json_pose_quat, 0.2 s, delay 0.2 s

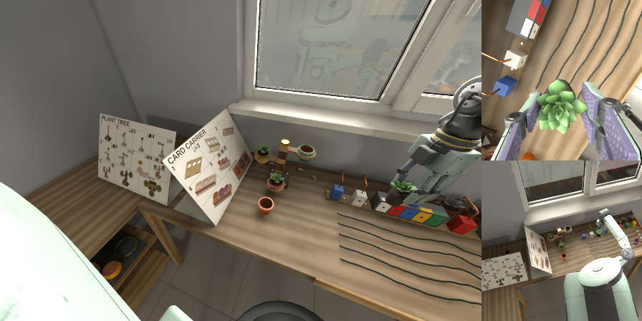R 715 -176 230, 0 0 -100, -80 -60 0, 47. Base. Camera 229 45 573, 65 41 -64, 53 -85 0
{"arm": {"position": [0.715, -0.176, 0.230], "rotation": [0.002, 0.895, -0.447, -0.001], "gripper": 0.047}, "base": [0.000, 0.000, 0.000]}

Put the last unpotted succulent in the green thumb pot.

{"arm": {"position": [0.745, -0.083, 0.254], "rotation": [-0.001, 0.893, -0.451, 0.002], "gripper": 0.038}}
